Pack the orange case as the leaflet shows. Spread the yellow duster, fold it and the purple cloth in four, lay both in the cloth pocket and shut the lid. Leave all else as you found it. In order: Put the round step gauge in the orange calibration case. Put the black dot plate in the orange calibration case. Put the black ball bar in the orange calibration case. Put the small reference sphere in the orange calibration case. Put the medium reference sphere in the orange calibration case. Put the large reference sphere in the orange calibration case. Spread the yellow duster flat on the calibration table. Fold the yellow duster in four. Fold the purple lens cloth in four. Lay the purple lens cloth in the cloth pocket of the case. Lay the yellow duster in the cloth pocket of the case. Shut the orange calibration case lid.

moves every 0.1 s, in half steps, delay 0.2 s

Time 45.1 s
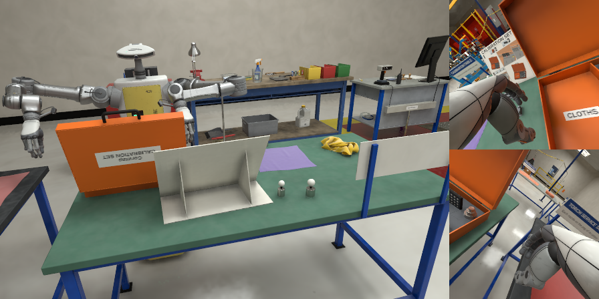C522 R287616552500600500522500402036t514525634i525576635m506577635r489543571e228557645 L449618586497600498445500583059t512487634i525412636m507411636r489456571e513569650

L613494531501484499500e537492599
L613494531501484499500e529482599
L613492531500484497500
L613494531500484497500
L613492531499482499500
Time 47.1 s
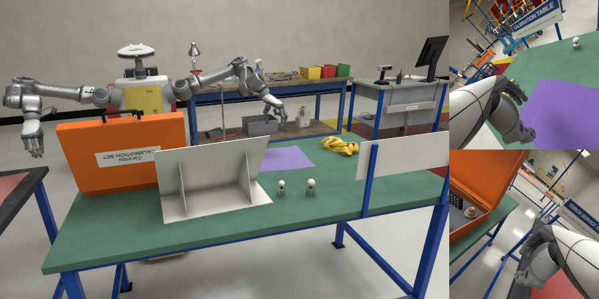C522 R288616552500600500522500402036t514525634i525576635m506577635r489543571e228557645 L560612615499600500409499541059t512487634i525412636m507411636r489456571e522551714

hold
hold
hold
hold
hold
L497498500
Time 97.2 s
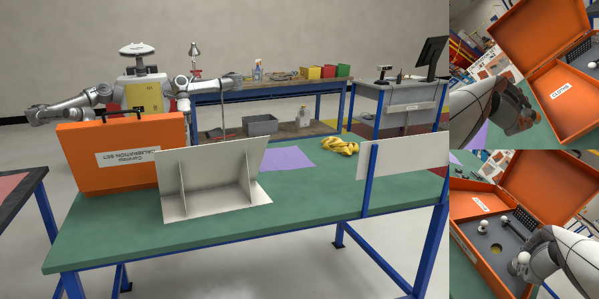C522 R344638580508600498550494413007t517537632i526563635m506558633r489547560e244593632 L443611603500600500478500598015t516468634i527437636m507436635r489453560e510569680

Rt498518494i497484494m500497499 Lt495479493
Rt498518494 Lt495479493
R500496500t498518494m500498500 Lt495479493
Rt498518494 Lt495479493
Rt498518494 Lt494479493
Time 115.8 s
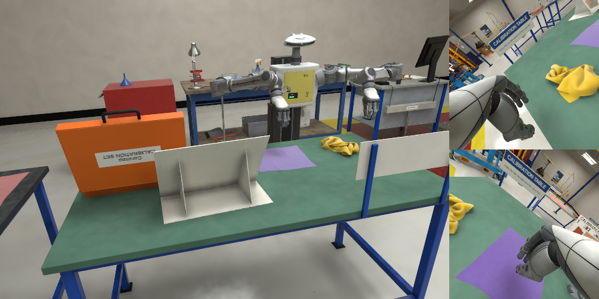C522 R573618623500600499521500402010t516538635i526564635m506564635r489543571e488577684 L695618649499600500499500600047t513481634i526418636m507418636r489457571e764572731

hold
hold
hold
hold
hold
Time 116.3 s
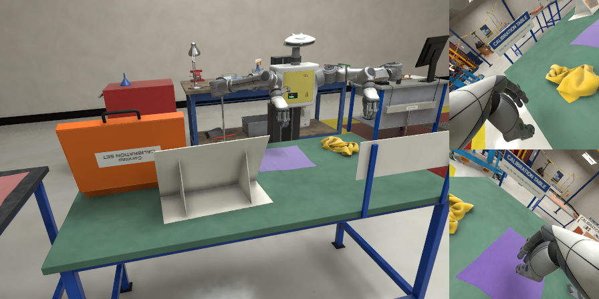C522 R572618623500600499521500402010t516538635i526564635m506564635r489543571e488577684 L694618649500600500499500600047t513481634i526418636m507418636r489457571e764572731

R520506511500494500500 L489506500t500499500i500502500m500501500
R544516521500486500500t500499500i500501500 L479516499t501496500i500505500m500505500
R571528531500480500500 L467528496t501492500i500508500m500508500
R588534537500474500500 L460534494t502490500i500510500m500510500
R598538541500472500500 L456538493t502489500i500511500m500511500
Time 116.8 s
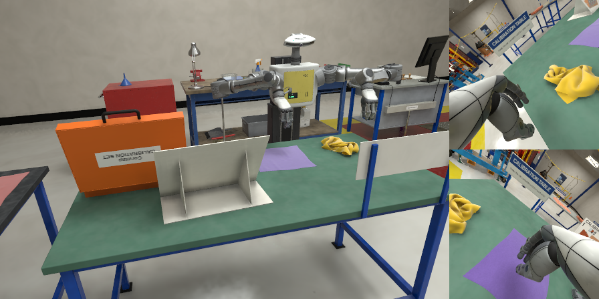C522 R578620625500600499527500404011t516537635i526564635m506564635r489543571e489579683 L691620648500600500499500600041t514479634i526421636m507421636r489457571e763574729

R601538544500470500500 L453538493t502490500i500507500m500506500
R601538546500472500500 L452538494t501497500i500506500m500506500
R601538546501474499500 L453538493500498500500t500497500
R599538545501476499500 L453538493t500498499i500503499m500502499
R599538542500478497500 L453540493t501491498i499506498m500505498r500499498
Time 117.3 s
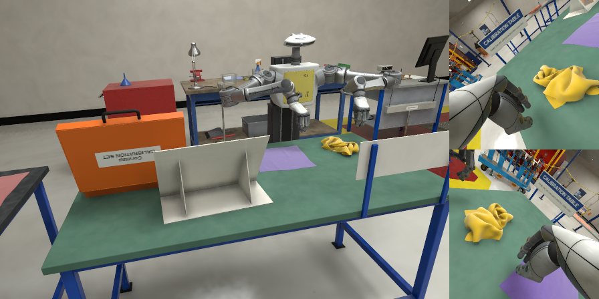C522 R605631637499600500551500414011t516537635i526565635m506564635r489543571e506590668 L679631646500600500499500600015t516466634i526434636m507434636r489457571e756584717

R601538544499480499500 L450538493t500499500i500500499m500501500r500499500e463536461
R598538544499480499500 L453540493t500498500i500501500m500502500e463534463
R584546538500482500500 L460546494t499503501i500497501m500498501r500500501e470534473
R562554528501488499500 L469554497
R534552517500494497500 L482550499
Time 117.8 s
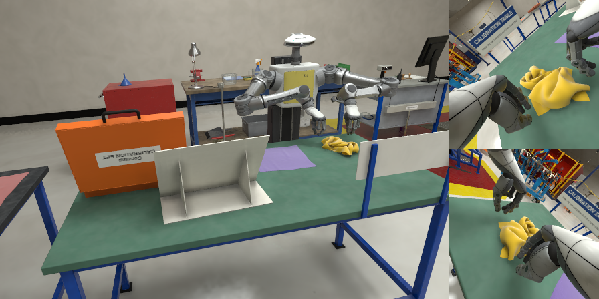C522 R629642647499600500566500425011t516537635i526565635m506564635r489543571e526600659 L667642643500600501498499600009t517462634i526437635m507437635r489456571e748593708

R511544508 L493544501
R499530504 L500530503
R492520503e493520510 L507520507499498499500
R475510506500504500500e476512513 L523510517499494499500
R452504509500508500500e459502519 L538502530500490500500
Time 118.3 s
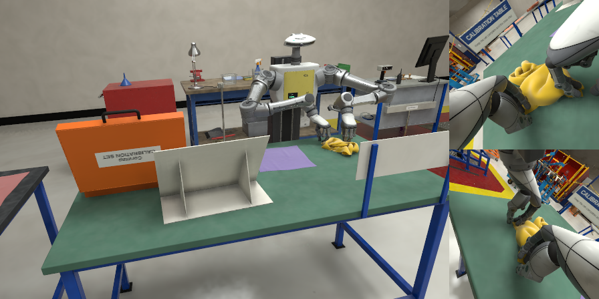C522 R634652649500600500568500427011t516537635i526565635m506564635r489543571e529607660 L665652643500600500498500600011t516463634i525435635m507436635r489456571e746601708

R434502502500514500500m501501501e442496524 L548502537500490500500
R424502492501518501500t500499500 L551502537500488500500
R421504478501520501500m501502501 L544502530500490500500
R424502469501520501500m500502501 L537502523501492499500
R429498466501518501500 L531498520501492499500
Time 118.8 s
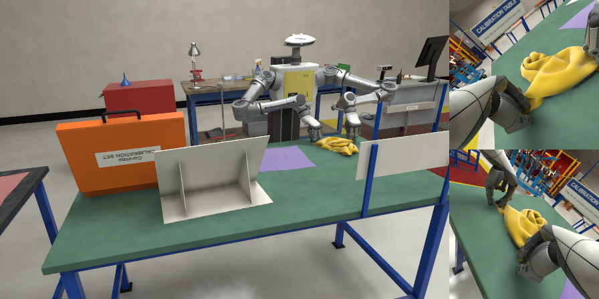C522 R620652649501600500560500420011t516537634i526565635m507564635r489543571e519607665 L675652650500600499490501599011t516463634i525435635m507436635r489456571e752601715

R439490468500516503500 L527490515
R463468472499512501500 L518468507501496499500
R489444477m500499500 L508442497e507452493
R503422475 L503420492
R507412470 L503412489
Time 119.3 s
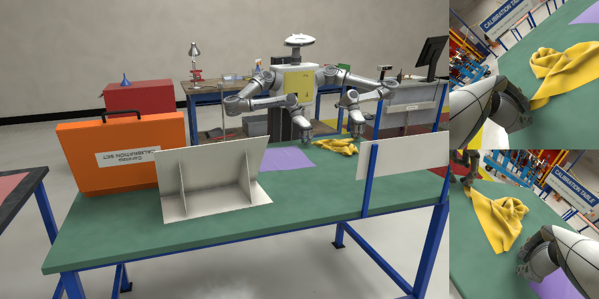C522 R607647640500600500549500413013t516536634i526565635m507566636r489543571e507599670 L682647653500600500485500599012t516463634i525435635m507435635r489456571e757595721

R507422473 L501422490
R504442479 L501442493
R501468490 L500468497
R500486497
hold
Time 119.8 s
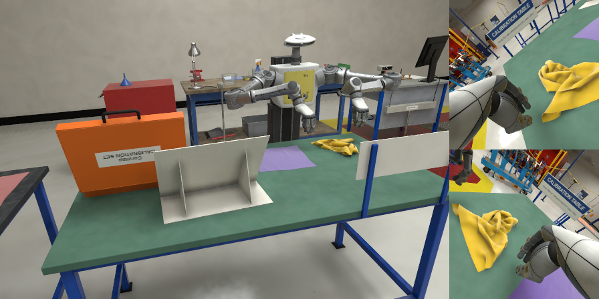C522 R608631634500600500549500413012t516536634i526565635m507565636r489543571e509590666 L682631650500600500485500599012t516463634i525435635m507435635r489456571e757585719

L500498503
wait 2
R510508507500506500500t500497500i500503500m500503499 L494508500t499504500i500497500m500496500
R521516515500512500500t499493500i500507501m500507500e528526486 L489516497500502500500t499507500i500493500m500493500
R538528524500520500500t498491500i500510500m500510500e549536476 L482528493500506503500t498510500i500490500m500490500
R550538530500526500500t498489500i500511500m500511500e568534469 L475536492500508503500t498511500i500489500m500489500
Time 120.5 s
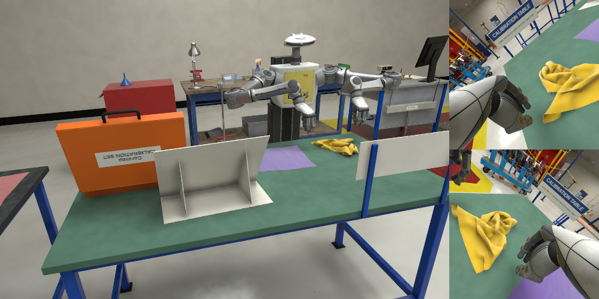C522 R609631634500600500547500412015t516535634i526566635m507566635r489543571e512591665 L681631650501600500485500599015t516465634i525434635m507433635r489456571e756585718

R557542534500528500500t498489500i500511500m500511500e581536467 L472542492500508500500t498511500i500489500m500489500
R554540534500526500500t499491500i500509500m500509500 L473540493500506500500t499509500i500491500m500491500
R545532528500520500500 L477532494499504501500
R533522521499512501500 L483522497499504501500
R517510511499506501500 L490512499
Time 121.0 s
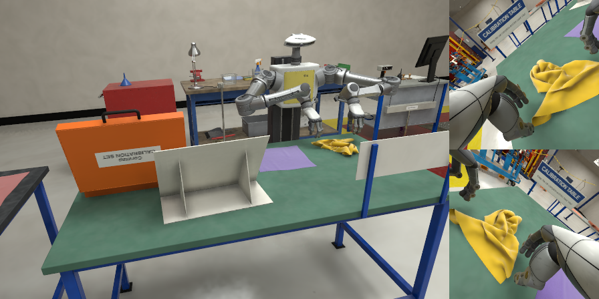C522 R622641642501600500527500404046t513520634i526582636m507582635r489543571e529600658 L675641648500600501491499600047t513480634i525417635m507417635r489456571e753593714

hold
hold
hold
hold
R499514501t501504500i500498500m500498500 L500514503t501497500i500502500m500502500
R497530503t501508500i500495500m500495500 L500530503499500499500t501493500i500505500m500505500e496518501
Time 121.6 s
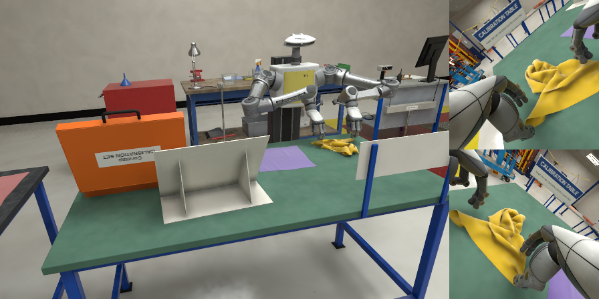C522 R625643643500600500523500403049t513518634i526583635m507584635r489543571e533602657 L674643647499600500492500600049t513482634i525416635m507416635r489456571e752595713

R499538504m500495500 L500538503t501494500m500505500e497520503
R500534503499500499500t501505500i500495500m500495500 L499534501t501495500i500505500m500505500
R499526501t501505500i500495500m500495500 L500526503497500500500t501496500i500505500m500505500
R499516501i500495500m500495500 L500516503i500505500m500505500
Rt501505500i500495500m500495500 Lt501497500i500505500m500505500
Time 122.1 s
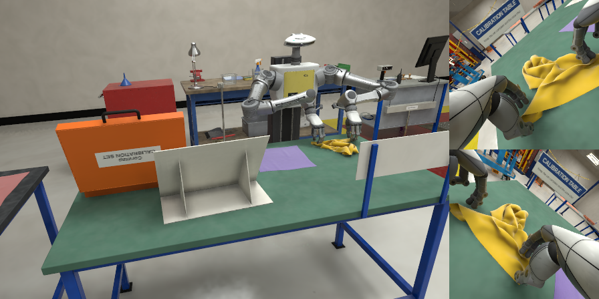C522 R625650644500600500523500403036t514526634i526578635m507578635r489543571e532605659 L674650647500600500492500600038t514476634i525421635m507421635r489456571e752598714

Rt501505500i500495500m500495500 Lt501496500i500505500m500505500
Rt501505500i500495500m500495500 L499500501i500505500m500505500
Rt501505500i500495500m500495500 Lt501496500i500505500m500505500
Rt501505500i500495500m500495500 Lt501495500i500505500m500505500
Rt501505500i500495500m500495500 Li500505500m500505500
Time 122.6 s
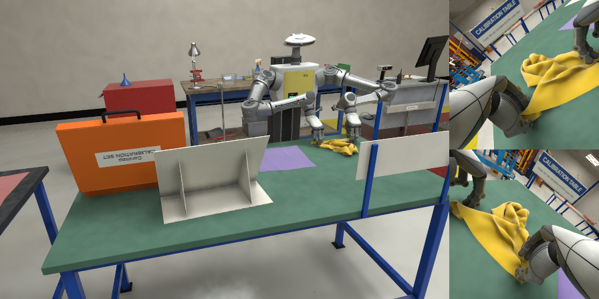C522 R625652643501600499523499403022t515532635i526570635m507571635r489543571e532606659 L674652647500600498492501600025t515471634i525429635m507429635r489456571e752600715

Rt501506500i500495500m500494500 Lt501495500i500505500m500505500
Rt501506500i500495500m500494500 Lt501495500i500505500m500505500
Rt501506500i500494500m500495500 Lt501494500i500505500m500505500
Rt501506500i500494500m500495500 Lt501493500i500506500m500506500
Rt501507500i500494500m500495500 Lt501493500i500506500m500506500
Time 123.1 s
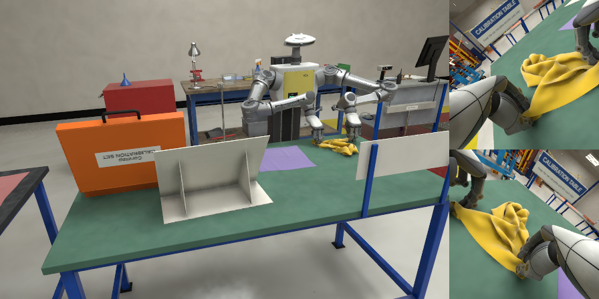C522 R625652643501600499522499403008t517539635i526563636m507562635r489543571e532606659 L674652647500600499492501600014t516467635i525437636m507437636r489456571e752600715

Rt501508499i500493499m500494500 Lt501492500i500507500m500506500
Rt501505499i500492499m499494500 Lt501492499i500507499m500506500
Rt501507498i499496499m499497499 Lt502491499
Rt502518494i497493497m499493496r500500499 Lt502491499m500503499
Rt504530489i496488495m499488493r500500497 Lt501490497i499503499m500505498
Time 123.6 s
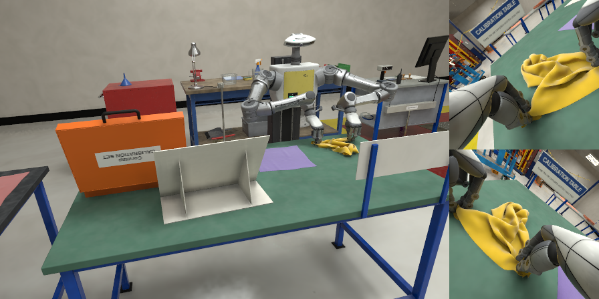C522 R625652643501600499522499403000t517541636i527555636m507557637r489543571e532606659 L674652647500600499492501600000t517460636i526446636m507446636r489456571e752600715

Rt505537483i495484493m498484491r500500497 Lt503478492i497509496m499511494r500500497
R499502501t505536484r500500497 L500500500t504467486i495515494m498516491
R500488503t505536484r500500497 L499486501t505464484i494516493m497517490r500500497
R499474501t505536484r500500497 L499470501501500499500t505464484r500500497
R499462501501500501500t505536484r500500497 L499460501t504466484i492514494r500500497
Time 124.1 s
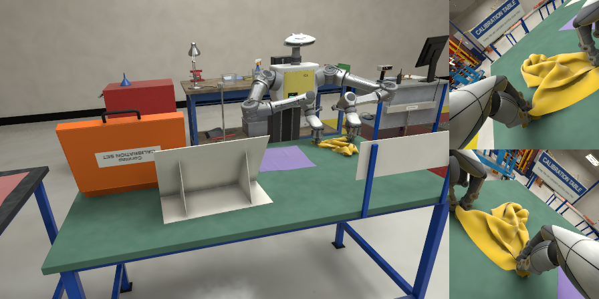C522 R625652643500600499523499403000t517543636i523557636m510556636r489544568e532606659 L674652647500600499492501600000t517459636i528448635m507448636r489456569e752600715

R499462501t505536484i498482493r500501497e506486494 L499460501t504465484r500500497
R500476503t505536484r500501497 L500474503t504465484r500499497
R500490503t505536484i497482492r500501497 L500490503501500501500t504466484r500499497
Rt505536484 Lt504466484r500499497
Rt505536484i498482493r500501498 Lt504466484r500499497
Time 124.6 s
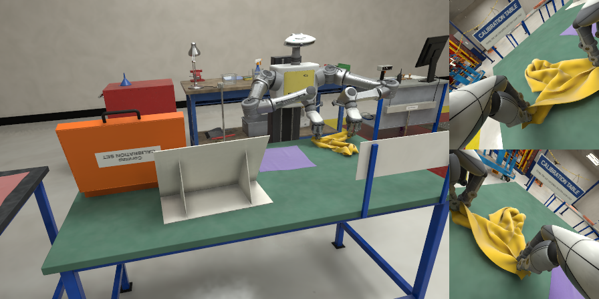C522 R625645644500600500523500403000t517544636i524556636m510556636r489544563e533603658 L674645647500600499492501600000t517458636i527448635m506450635r489455564e752595714

Rt505537484 Lt504466484
Rt505537483r500502499 L499498501t504466484r500499498
Rt505538484 Lt504466484r500499499
Rt505538483 Lt504466484
Rt505538483 Lt504466484
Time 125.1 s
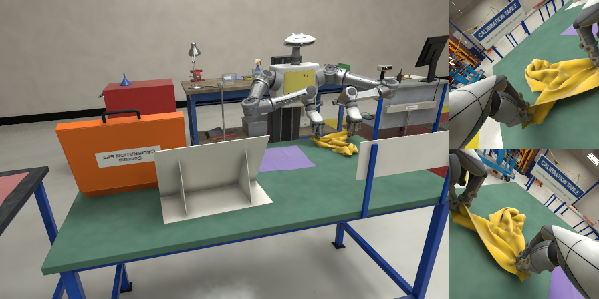C522 R625645644500600500523500403000t517543636i526553636m509554635r489547560e533603658 L674645647500600500492500600000t517458635i527448635m506450635r489454560e752595714

Rt505537483m496485492 Lt504466484
Rt505537483 Lt504466484
Rt505537483 Lt504466484
Rt505537484 Lt504466484
Rt505537484 L499498501t504466484
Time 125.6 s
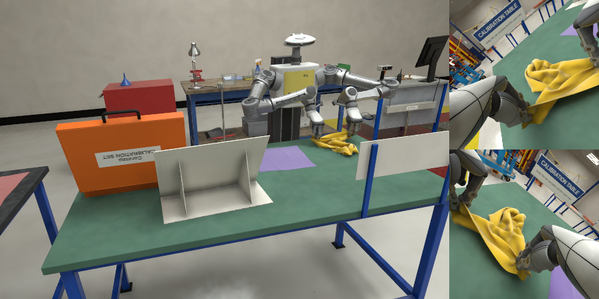C522 R625645644500600500523500403000t517544636i526554636m506554635r489547560e533603658 L674645647500600500492500600000t517458635i527448635m506450635r489453560e752595714

R501488487t505537484 L501486490500498500500t504466484
R504472470500498500500t505537483 L504470473t504466484
R510450448t505537483 L508450452500496500500t504466484
R511434429499496499500t505537483 L510436436t504466484
R514424418499496499500t505537484 L513426425499496499500t504466484e482446468
R514422415499494499500t505537484 L514422424499496499500t504466484
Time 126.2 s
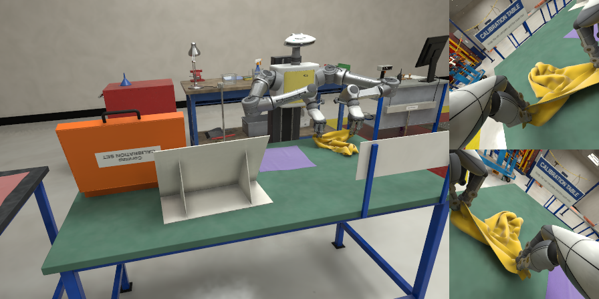C522 R627638636499600501524501403000t517544636i526554636m506554635r489547560e534596656 L675638640500600500490500600000t517458635i527448635m506450635r489453560e750589710

R517422415t505537484 L514420424500494500500t504466484
R515420417499496499500t505537483 L514418424500494500500t504466484
R515422417499494499500t505537483e534464489 L514420424499494499500t504466484
R514422415499494499500t505537483 L513420422t504466484
R514422415499496499500t505537484 L513422422497496500500t504466484
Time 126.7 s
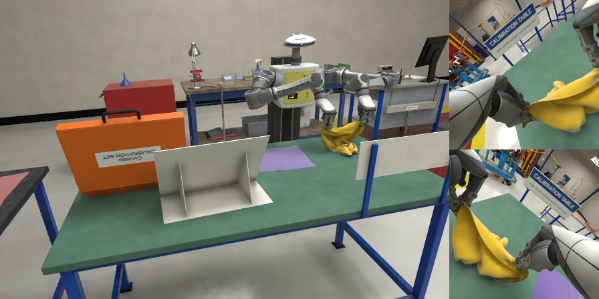C522 R631619614500600501528501404000t517544636i526554636m506554635r489547560e540584652 L679619620500600501486499599000t517458635i527448635m506450635r489453560e743576701

R514422415499496499500t505537484 L514422424497494500500t504466484
R515420417497496500500t505537484 L514418426t504466484
R515416419496496499500t505537484 L514416426499496499500t504466484
R515414422496496499500t505537484 L514414429499494499500t504466484
R514412424497496500500t505537484 L513412431t504466484
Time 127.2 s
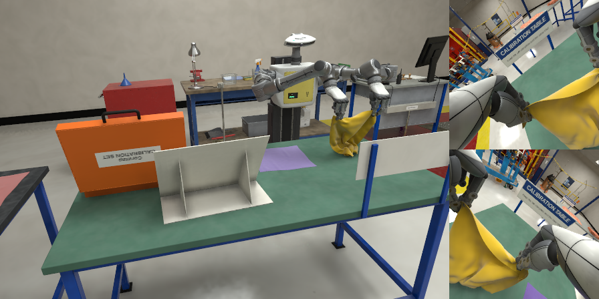C522 R635599591500600502532502405000t517544636i526554636m506554635r489547560e552572650 L683599600500600501483499598000t517458635i527448635m506450635r489453560e732566693

R514412424497496500500t505537484 L511412432496496499500t504466484
R515414425496496499500t505536484 L511416432496496499500t504466484
R508468458t505536484 L507466462t504466484e449478480
R499540501497498500500t505536484 L500538503499496499500t504466484e504518499
R489588542t505536484e441582486 L493586544t504466484
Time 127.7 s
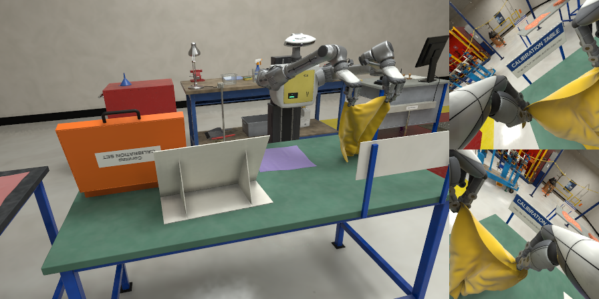C522 R639577571501600501536501407000t517544636i526554636m506554635r489547560e571556652 L686578582499600501479499598000t517458635i527448635m506450635r489453560e715554685

R486588568t505536484 L485590569t504466484
R482582586t505536484 L482580586t504466484
R479576595t505536484 L480574593t504466484
R480576596t505536484 L479574592t504466484
R482578592t505536484 L480576591t504466484e544542530
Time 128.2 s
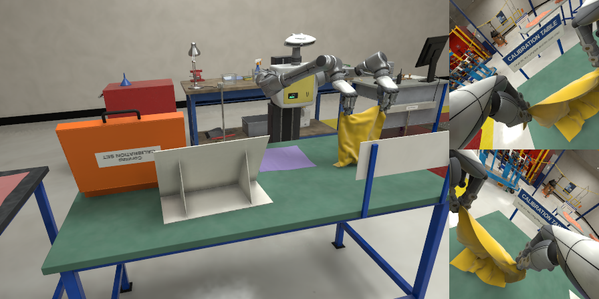C522 R636597585500600499536499407000t517544636i526554636m506554635r489547560e551574650 L683597595501600500478500597000t517458635i527448635m506450635r489453560e732567692

R480580591t505536484 L482578589t504466484e543540531
R480576591t505536484 L482576589t504466484e535542527
R480572591t505536484e460552514 L482574589t504466484e530542527
R480570591t505536484e465552516 L480568588t504466484
R480568591t505536484 L480566588t504466484
